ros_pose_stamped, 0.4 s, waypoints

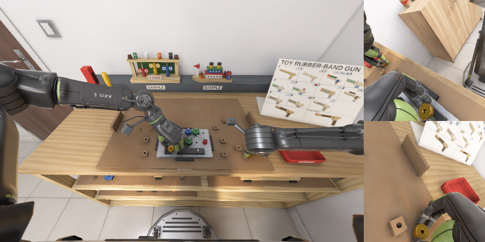R 361 -285 27, -1 0 -100, 56 -83 0, 21, tips 15 29 124, 24 64 125, 6 64 125, -10 43 56, -22 42 51. L 366 46 54, 0 2 -100, 44 90 2, 21, tips 16 -28 124, 23 -64 125, 6 -65 125, -10 -40 64, -21 -39 58. Base. Head 0 46. Camera 103 0 492, 69 0 -72, 0 -100 0
right_pose: {position: {x: 0.3614, y: -0.2849, z: 0.0269}, orientation: {x: -0.957, y: -0.290, z: 0.003, w: 0.001}}
right_gripper: {position: 0.0207}
right_thumb: {thumb_x: 0.0154, thumb_y: 0.0287, thumb_z: 0.1241}
right_index: {index_x: 0.0236, index_y: 0.0644, index_z: 0.1251}
right_middle: {middle_x: 0.0057, middle_y: 0.0644, middle_z: 0.1251}
right_ring: {ring_x: -0.0099, ring_y: 0.0432, ring_z: 0.0559}
right_little: {little_x: -0.0219, little_y: 0.0418, little_z: 0.0511}
left_pose: {position: {x: 0.3665, y: 0.0462, z: 0.0539}, orientation: {x: -0.226, y: -0.974, z: -0.009, w: 0.000}}
left_gripper: {position: 0.0211}
left_thumb: {thumb_x: 0.0157, thumb_y: -0.0285, thumb_z: 0.1240}
left_index: {index_x: 0.0229, index_y: -0.0639, index_z: 0.1247}
left_middle: {middle_x: 0.0058, middle_y: -0.0652, middle_z: 0.1245}
left_ring: {ring_x: -0.0097, ring_y: -0.0402, ring_z: 0.0638}
left_little: {little_x: -0.0211, little_y: -0.0392, little_z: 0.0580}
base: {forward: 0.0000, left: 0.0000, turn_left: 0.000}
head: {pan: 0.002, tilt: 0.802}

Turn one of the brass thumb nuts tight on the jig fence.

right_pose: {position: {x: 0.3611, y: -0.2847, z: 0.0271}, orientation: {x: -0.957, y: -0.290, z: 0.003, w: 0.002}}
right_gripper: {position: 0.0053}
right_thumb: {thumb_x: 0.0156, thumb_y: 0.0382, thumb_z: 0.1219}
right_index: {index_x: 0.0229, index_y: 0.0604, index_z: 0.1241}
right_middle: {middle_x: 0.0057, middle_y: 0.0595, middle_z: 0.1233}
right_ring: {ring_x: -0.0100, ring_y: 0.0435, ring_z: 0.0558}
right_little: {little_x: -0.0215, little_y: 0.0418, little_z: 0.0511}
left_pose: {position: {x: 0.3669, y: 0.0457, z: 0.0538}, orientation: {x: -0.543, y: -0.840, z: -0.010, w: 0.000}}
left_gripper: {position: 0.0044}
left_thumb: {thumb_x: 0.0163, thumb_y: -0.0493, thumb_z: 0.1175}
left_index: {index_x: 0.0223, index_y: -0.0555, index_z: 0.1223}
left_middle: {middle_x: 0.0058, middle_y: -0.0558, middle_z: 0.1211}
left_ring: {ring_x: -0.0096, ring_y: -0.0401, ring_z: 0.0593}
left_little: {little_x: -0.0206, little_y: -0.0393, little_z: 0.0543}
base: {forward: -0.0004, left: 0.0006, turn_left: 0.000}
